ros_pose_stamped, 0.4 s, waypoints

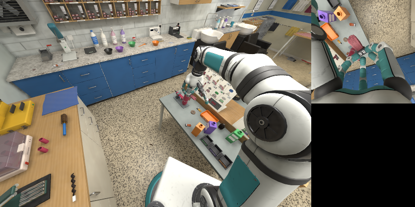R 525 261 434, 1 -2 -100, 43 90 -2, 93, tips 0 -119 127, 17 -3 143, 14 18 147, -14 18 146, -17 -3 143. Base. Head 25 50. Camera -9 272 900, 59 25 -77, 42 -91 3
pose: {position: {x: 0.5253, y: 0.2614, z: 0.4338}, orientation: {x: 0.220, y: 0.975, z: -0.010, w: 0.007}}
gripper: {position: 0.0934}
thumb: {thumb_x: 0.0000, thumb_y: -0.1186, thumb_z: 0.1271}
index: {index_x: 0.0175, index_y: -0.0034, index_z: 0.1434}
middle: {middle_x: 0.0137, middle_y: 0.0182, middle_z: 0.1466}
ring: {ring_x: -0.0137, ring_y: 0.0181, ring_z: 0.1463}
little: {little_x: -0.0173, little_y: -0.0035, little_z: 0.1430}
base: {forward: 0.0000, left: 0.0000, turn_left: 0.000}
head: {pan: 0.438, tilt: 0.873}

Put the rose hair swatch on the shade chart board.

pose: {position: {x: 0.5471, y: 0.2160, z: 0.4293}, orientation: {x: 0.222, y: 0.975, z: 0.004, w: -0.005}}
gripper: {position: 0.0936}
thumb: {thumb_x: 0.0000, thumb_y: -0.1186, thumb_z: 0.1274}
index: {index_x: 0.0037, index_y: -0.0023, index_z: 0.1359}
middle: {middle_x: 0.0136, middle_y: 0.0180, middle_z: 0.1464}
ring: {ring_x: -0.0135, ring_y: 0.0178, ring_z: 0.1462}
little: {little_x: -0.0046, little_y: -0.0033, little_z: 0.1362}
base: {forward: -0.0763, left: -0.0870, turn_left: -0.013}
